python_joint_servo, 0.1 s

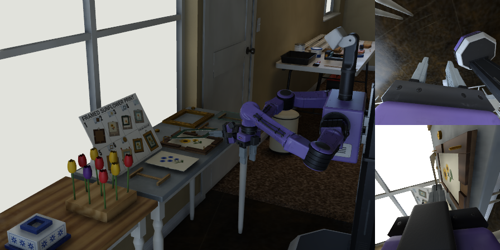R joints 90 -11 74 69 -14 99 -17, 646 124 74, 97 -11 -20, -20 2 -98, 1. L joints 170 92 26 119 47 134 -50, 392 404 91, 0 0 -100, -51 -86 0, 45. Torso joints 571. Base. Camera -39 2163 881, 35 -87 -34, -93 -37 0
right.servo_j([1.575, -0.184, 1.287, 1.202, -0.247, 1.724, -0.289])
right.gripper.move(0.001)
left.servo_j([2.974, 1.598, 0.459, 2.077, 0.828, 2.330, -0.881])
left.gripper.move(0.045)
torso.move(0.571)
base.move(0.000, 0.000, 0.000)

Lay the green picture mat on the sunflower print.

right.servo_j([1.549, -0.212, 1.290, 1.137, -0.246, 1.677, -0.278])
right.gripper.move(0.000)
left.servo_j([2.975, 1.599, 0.459, 2.078, 0.827, 2.331, -0.882])
